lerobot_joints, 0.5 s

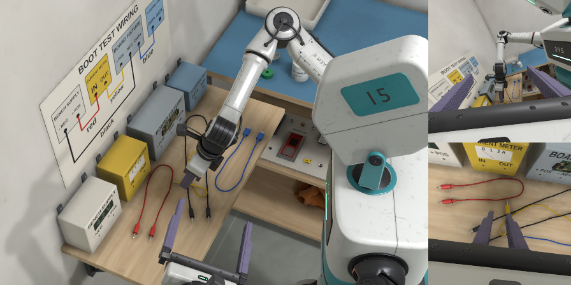R joints -58 145 52 116 -99 65 98, 496 -196 71, 37 -12 -92, -32 -95 0, 29. L joints 48 41 1 107 -49 84 -48, 378 145 402, -5 -100 -7, -95 7 -32, 128. Torso joints 335. Camera 279 835 1427, 9 -65 -75, -99 -12 -1
{"right_j1.pos": -58.5, "right_j2.pos": 144.5, "right_j3.pos": 52.2, "right_j4.pos": 115.7, "right_j5.pos": -98.7, "right_j6.pos": 64.7, "right_j7.pos": 97.8, "right_grip.pos": 23, "left_j1.pos": 47.8, "left_j2.pos": 41.3, "left_j3.pos": 0.5, "left_j4.pos": 107.2, "left_j5.pos": -49.1, "left_j6.pos": 84.1, "left_j7.pos": -47.5, "left_grip.pos": 100, "t1.pos": 335.0}

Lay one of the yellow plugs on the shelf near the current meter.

{"right_j1.pos": -58.7, "right_j2.pos": 143.2, "right_j3.pos": 51.5, "right_j4.pos": 114.6, "right_j5.pos": -98.9, "right_j6.pos": 63.4, "right_j7.pos": 93.7, "right_grip.pos": 23, "left_j1.pos": 47.8, "left_j2.pos": 41.3, "left_j3.pos": 0.5, "left_j4.pos": 107.2, "left_j5.pos": -49.1, "left_j6.pos": 84.1, "left_j7.pos": -47.5, "left_grip.pos": 100, "t1.pos": 335.0}
